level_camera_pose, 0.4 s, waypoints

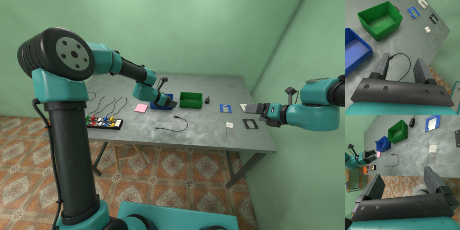R 355 421 400, -44 61 65, 84 54 7, 94. L -6 531 591, 74 61 28, 49 -21 -85, 59. Camera 700, 0 74 68, 100 0 0
R589605350456561565584554507094 L498633398574561528549479415059

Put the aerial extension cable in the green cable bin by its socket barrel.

L509647403579562503507496400059
